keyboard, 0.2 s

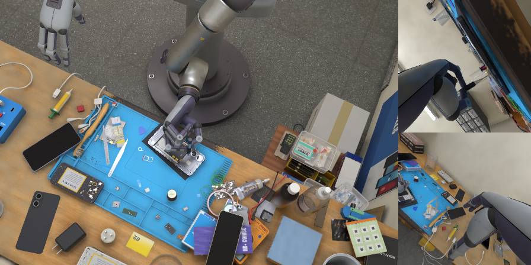R -259 879 591, 0 100 0, -28 0 -96, 106, tips 16 -12 136, 28 115 137, 6 116 138, -18 116 134. L 47 1062 370, 46 1 -89, 89 6 46, 0, tips 18 -40 113, 24 -61 114, 6 -32 78, -11 -28 71. Camera 1154, 6 93 37, 100 -7 0

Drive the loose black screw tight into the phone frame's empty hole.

L> d1 f2 q3
